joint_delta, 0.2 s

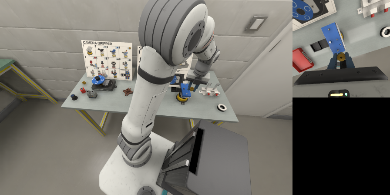R joints 109 14 110 0 56 -26, -87 -439 160, -1 -1 -100, -99 -13 1, 25. Torso joints 407. Base. Head -62 52. Camera -39 84 632, 29 -54 -79, -88 -47 0

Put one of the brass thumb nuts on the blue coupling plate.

R501500499501501498476 B510500500
